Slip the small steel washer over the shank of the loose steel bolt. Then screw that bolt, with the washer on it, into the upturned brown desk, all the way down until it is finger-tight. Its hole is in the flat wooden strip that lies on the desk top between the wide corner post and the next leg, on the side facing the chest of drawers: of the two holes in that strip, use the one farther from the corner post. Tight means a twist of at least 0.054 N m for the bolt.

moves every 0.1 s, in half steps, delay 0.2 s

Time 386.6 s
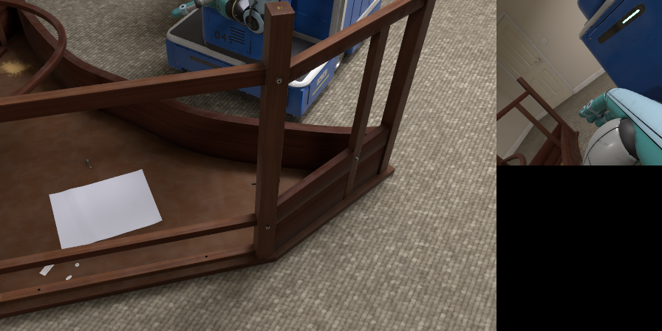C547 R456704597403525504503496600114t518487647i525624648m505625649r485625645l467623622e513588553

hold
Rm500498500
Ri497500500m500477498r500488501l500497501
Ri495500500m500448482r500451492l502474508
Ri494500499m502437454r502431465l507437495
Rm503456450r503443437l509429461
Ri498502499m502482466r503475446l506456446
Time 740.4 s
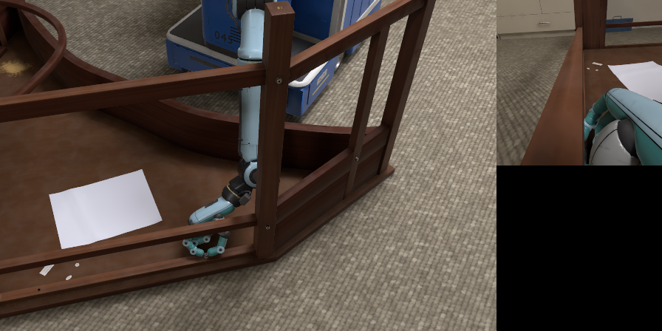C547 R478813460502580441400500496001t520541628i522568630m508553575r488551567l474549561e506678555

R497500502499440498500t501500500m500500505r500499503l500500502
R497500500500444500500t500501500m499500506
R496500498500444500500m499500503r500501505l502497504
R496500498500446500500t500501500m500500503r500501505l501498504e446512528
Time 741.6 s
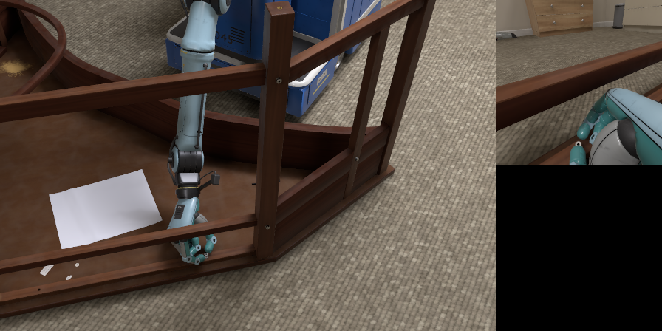C547 R478813460550581467446500416003t520541628i521572630m508551588r488548578l474546571e478678562

hold
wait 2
Ri500498500
Rt500504500i501495500
R500500500500502500500t500505500i501494500
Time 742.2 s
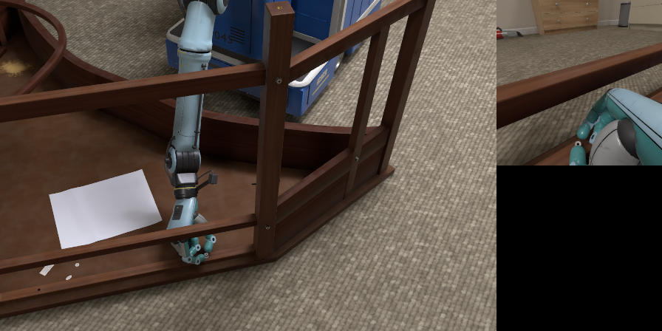C547 R478813460551581469448500415003t520541628i521572630m508551588r488548579l474546571e477677561

Ri501494500
Rt500499500i500494499
Rt500502498i500497498
R500500500500502500500t501504497i501497497m500500498r500500498l501501498
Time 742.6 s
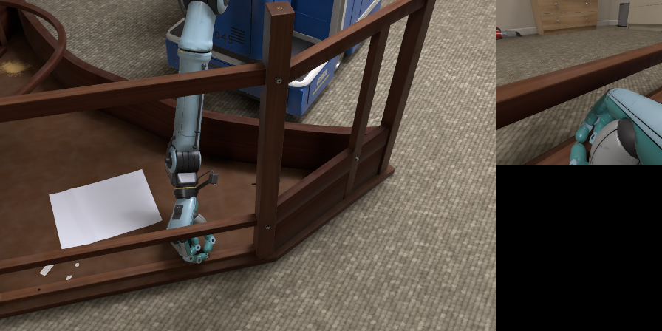C547 R478813460550581469447500415000t520544629i522566631m508551588r488548579l474546571e477677561

R501500502500506500500t501506497i501495497m500500497r500500497l501501497
R501500502498520501500m500500496r500500496
R502498503498536501500t501507497i501494497m500500497r500500497l500500497
R502500503500548500500i501493497m500500497r500501497
R504500505500554500500t501508497i501493496m500500497r500501497l500501498e556494506
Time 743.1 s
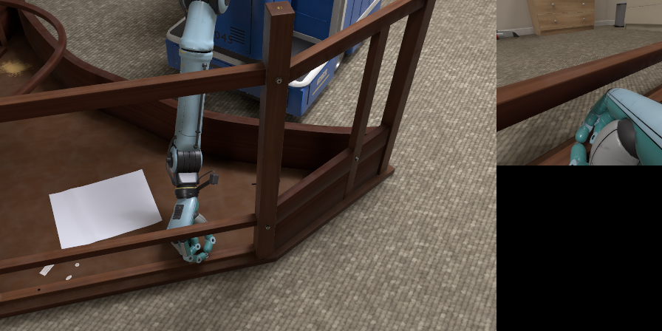C547 R478813460549581467444500417000t520543628i522565630m508552585r488548576l475547568e478677561

R505500503500556500500t502509496i502492496m500501497l500501498
R505500503500558500500
R504500502501560502500t502510495i502491494m500500498r499501498l500500498
R506500501501562502500
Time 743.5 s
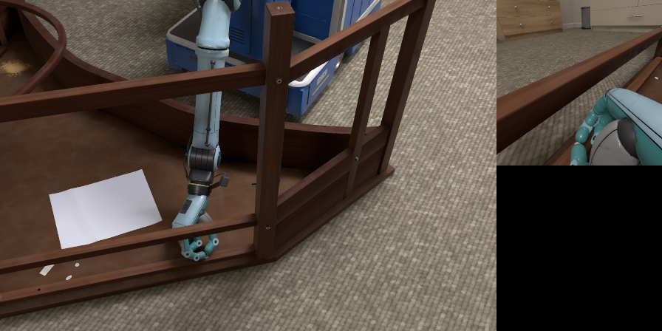C547 R478813460538580454422500437000t520544628i522565631m508552581r488549572l475548565e487676563

R506500501501566502500t502511494i501490493m500500498r500501498
R506500501501570502500
R506500501501572502500t502513494i502489494m500501498r500501498l500501499
R507500499501570502500
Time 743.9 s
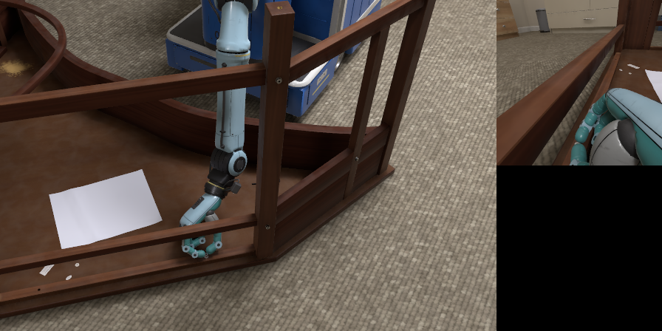C547 R478813460520580443405500468000t520543628i522565630m508552579r488550570l474548564e497675558

R506500501503556500500t503514493i503488493m500500498l500501498
R504502499503534500500
Rt502515492i501487491m500500498r500500498
hold
